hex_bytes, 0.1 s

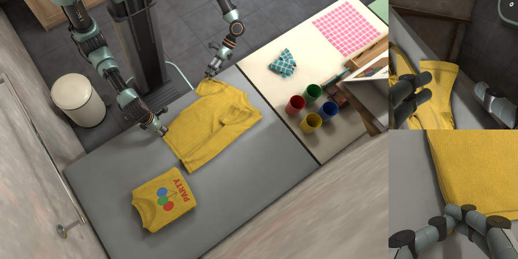R -124 1161 409, 31 95 5, 57 -14 -81, 0, tips 0 -3 142, 12 -2 143, -12 6 145. L 90 1190 684, -46 62 -64, 36 79 50, 52, tips 0 35 145, 12 -34 147, -12 -34 147. Base. Camera 1197, 1 94 33, 100 -1 0

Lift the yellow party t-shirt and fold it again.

800800800800800800FFF8008008008008008008008008008177D2848800800800928800800800800800800800800800800800800
